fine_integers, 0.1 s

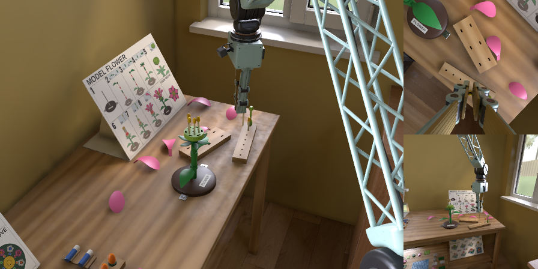R 551 -679 156, 0 -1 -100, 54 -84 1, 8. Base. Camera 181 591 943, 31 -77 -57, -93 -38 1
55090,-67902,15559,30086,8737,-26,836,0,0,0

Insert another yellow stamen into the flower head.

56462,-64769,17955,31216,3570,-79,28,-5,-5,0
